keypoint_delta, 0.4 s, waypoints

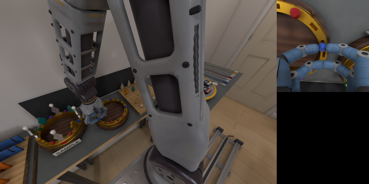R -229 442 299, -8 99 7, -71 0 -71, 11, tips 18 -14 130, 18 13 131, -18 5 129, -18 -6 129. Camera 487, 0 65 76, 100 0 0

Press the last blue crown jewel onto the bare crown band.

R500510500493501492508501507t500506496i500490494m500492495r500509495
